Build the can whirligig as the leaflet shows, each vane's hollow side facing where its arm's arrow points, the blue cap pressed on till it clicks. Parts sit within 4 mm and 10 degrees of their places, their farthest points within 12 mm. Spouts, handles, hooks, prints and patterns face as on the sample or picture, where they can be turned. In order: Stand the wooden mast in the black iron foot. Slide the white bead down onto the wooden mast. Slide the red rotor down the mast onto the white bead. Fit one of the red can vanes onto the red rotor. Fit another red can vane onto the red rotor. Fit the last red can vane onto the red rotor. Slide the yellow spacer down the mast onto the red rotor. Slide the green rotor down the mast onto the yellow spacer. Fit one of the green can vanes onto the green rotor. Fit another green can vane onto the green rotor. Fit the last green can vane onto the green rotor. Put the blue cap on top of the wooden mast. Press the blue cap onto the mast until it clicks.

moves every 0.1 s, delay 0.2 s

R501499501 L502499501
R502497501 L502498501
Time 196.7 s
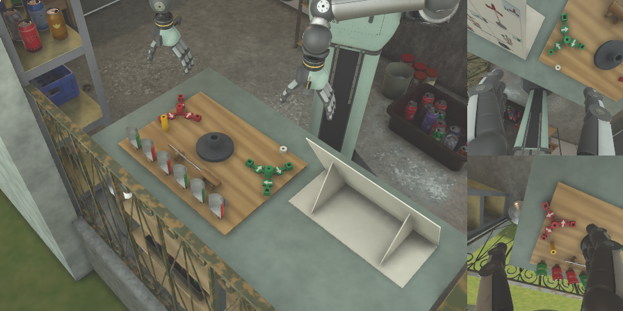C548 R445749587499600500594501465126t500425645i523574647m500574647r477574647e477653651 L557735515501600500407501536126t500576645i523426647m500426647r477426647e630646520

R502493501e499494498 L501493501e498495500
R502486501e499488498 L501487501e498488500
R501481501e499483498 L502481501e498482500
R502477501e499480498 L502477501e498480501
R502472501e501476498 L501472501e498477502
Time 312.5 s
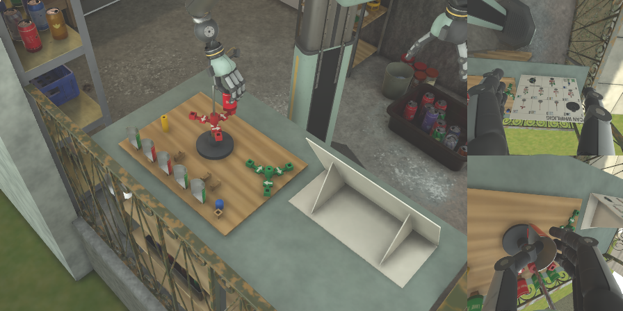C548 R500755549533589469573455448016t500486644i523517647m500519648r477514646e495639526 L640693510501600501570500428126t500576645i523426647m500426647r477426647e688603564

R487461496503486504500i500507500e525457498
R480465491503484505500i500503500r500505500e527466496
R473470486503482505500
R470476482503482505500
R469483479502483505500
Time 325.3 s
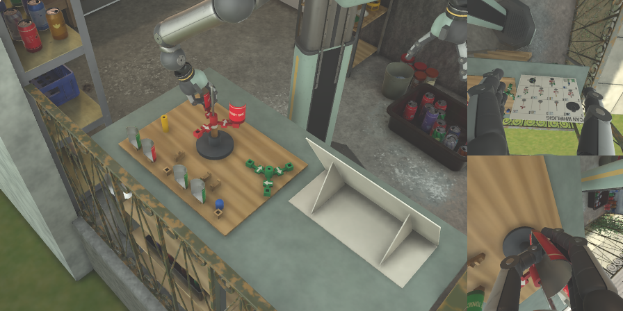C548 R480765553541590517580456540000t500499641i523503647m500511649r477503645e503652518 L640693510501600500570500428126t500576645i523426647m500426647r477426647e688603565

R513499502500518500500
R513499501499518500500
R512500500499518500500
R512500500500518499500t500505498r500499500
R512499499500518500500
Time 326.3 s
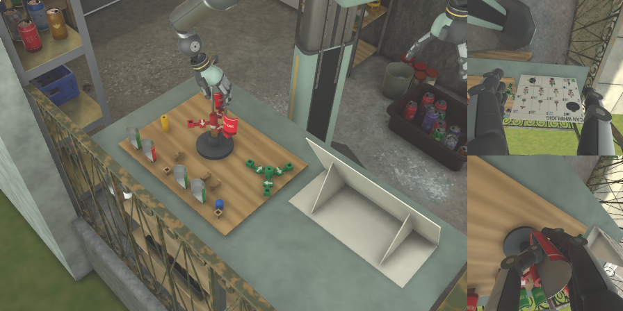C548 R493765552542590486588456479000t500499641i523504647m500512649r477502646e496647524 L640693510501600501570500428126t500576645i523426647m500426647r477426647e688603565

R510499495500518500500
R509499495500516500500
R508500495500515500500
R506500496499511500500
R504499498499506500500
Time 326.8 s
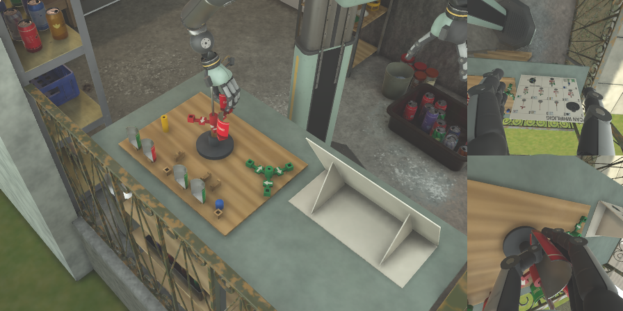C548 R498765549536590475578456454000t500499641i523504647m500512649r477502646e494645526 L640693510501600500570500428126t500576645i523426647m500426647r477426647e688603565

R502499500500503500500
hold
hold
R500501501t500504498i500498499m500492497r500500499
R500503501t500501499i500499499m500497499r500500499
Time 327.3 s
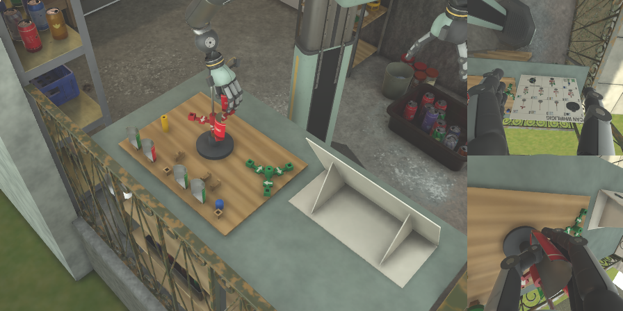C548 R500766548532590470572456445000t500499641i523503647m500512649r477502646e494645526 L640693510501600500570500428126t500576645i523426647m500426647r477426647e688603565

R500501502t500499500i500501500m500501500r500501500
R500499501
R500496501t500498501
R500492501i500501500m500500499r500501501
R501488501t500496500i500503499m500502499r500504500
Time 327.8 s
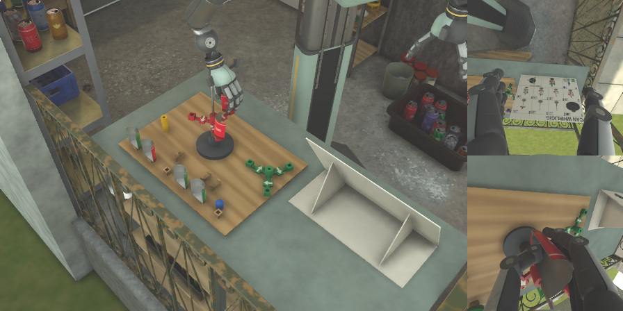C548 R500766548532590470572456445000t500498640i523505647m500514649r477503645e494645527 L640693510501600500570500428126t500576645i523426647m500426647r477426647e688603565

R501483502t500490502i500509500m500505499r500510501e506489495
R501473502t500483503i500513500m500506499r500513501e507479497
R500465502500499500500t500482503i500513500m500507499r500514501e509470499
R496461504501495501500t500483502i500512500m500508499r500513500e513465499
R489462506501490502500t500485501i500511500m500509499r500512500e514465499
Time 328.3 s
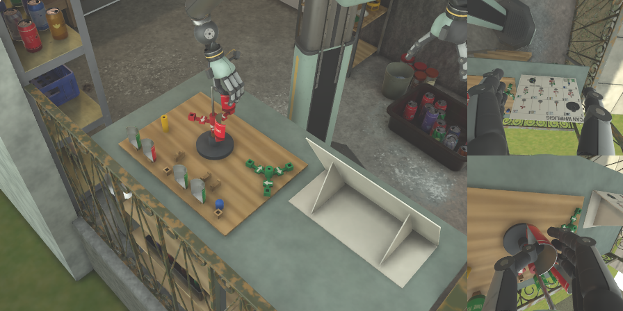C548 R499756548532590471572457446014t500487643i523515647m500519648r477514647e497639525 L640693510501600501570500428126t500576645i523426647m500426647r477426647e688603565

R480469509502485503500t500490501i500509500r500509500e512472500
R471478510503483504500r500506500e507479503
R465486508503482505500m500502500e503485505
R463492504502482505500t500499500
R463498498502483505500
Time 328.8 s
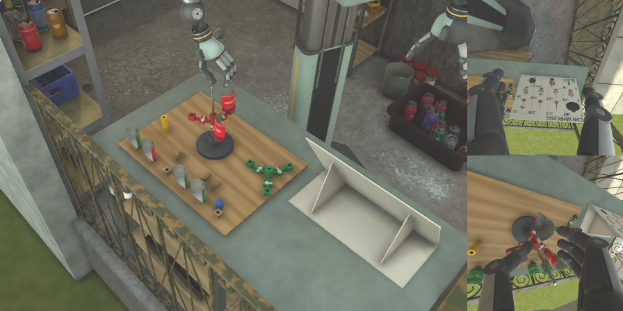C548 R489739551532593482585463463040t500470645i523529647m500528647r477528647e502623525 L640693510501600501570500428126t500576645i523426647m500426647r477426647e688603564

R463502493502483506500
R465505488501483506500
R468507484501482506500
R469510481501482506500
R471511480500483506500
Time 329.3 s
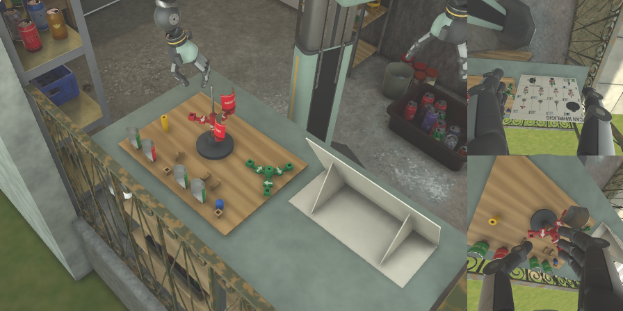C548 R468740548527596495596473493041t500469645i523529647m500529647r477529647e502624525 L640693510501600500570500428126t500576645i523426647m500426647r477426647e688603565

R472513479499483506500
R473514478499483506500
R473515478499482506500
R474516479498482506500
R475518480498483506500
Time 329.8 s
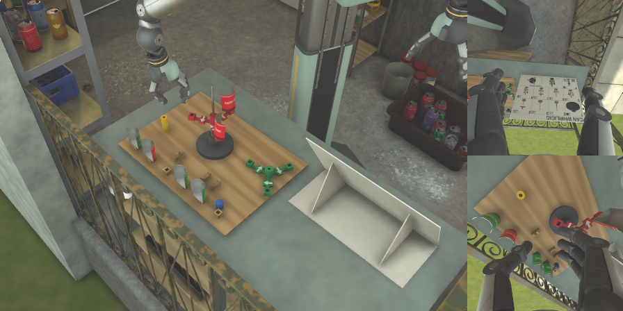C548 R452748535517599503595483525041t500469645i523529647m500529647r477529647e500631524 L640693510501600500570500428126t500576645i523426647m500426647r477426647e689603565

R476521482498483506500
R478524483497482506500
R481526486497483505500
R485529490497484505500
R489530494497486504500
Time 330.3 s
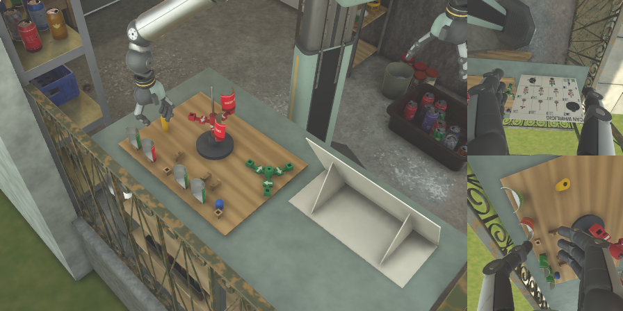C548 R439758525507600503584493553041t500469645i523529647m500529647r477529647e496641525 L640693510501600500570500428126t500576645i523426647m500426647r477426647e689603565

R495524497497490503500
R499516500498495502500
R501507501
hold
hold
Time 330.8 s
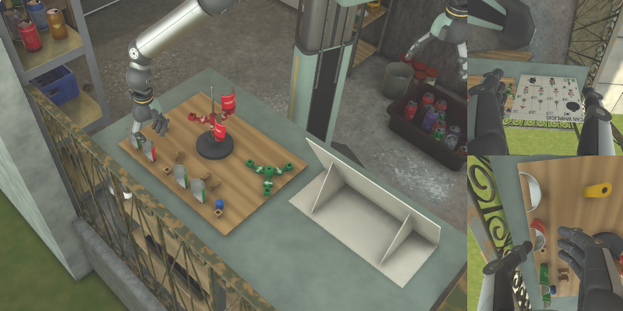C548 R434773521500600500571500571041t500469645i523529647m500529647r477529647e493651527 L640693510501600500570500428126t500576645i523426647m500426647r477426647e689603565

hold
R501499501
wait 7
R502505501500499500500t500503500i500497500m500497500r500496500
R502512500t500505500i500495500m500495500r500495500
R501521500m500495500r500495500
